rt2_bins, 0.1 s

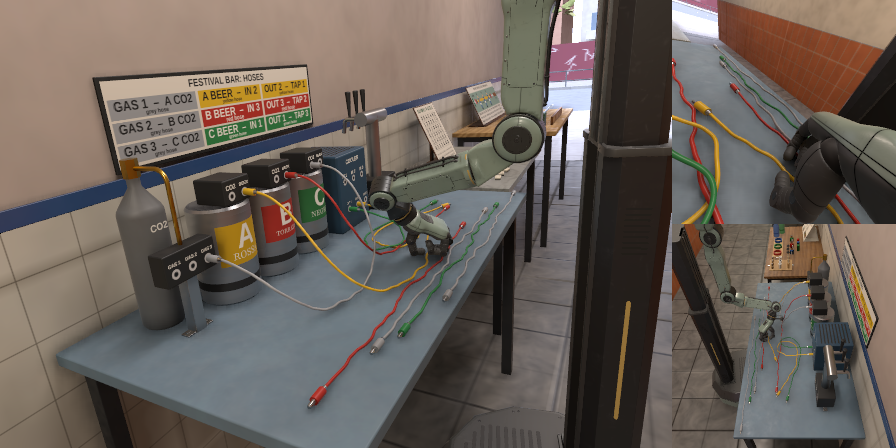R 301 -165 799, 9 -28 -96, -95 -32 1, 9, tips 22 36 129, 24 76 130, 8 53 89, -14 48 79. Base. Camera 130 1064 1309, 32 -90 -31, -95 -31 -9

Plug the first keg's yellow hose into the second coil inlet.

0 128 128 132 128 128 128 236 128 128 128 128 128 128 128 128 128 128 128 128 128 128 128
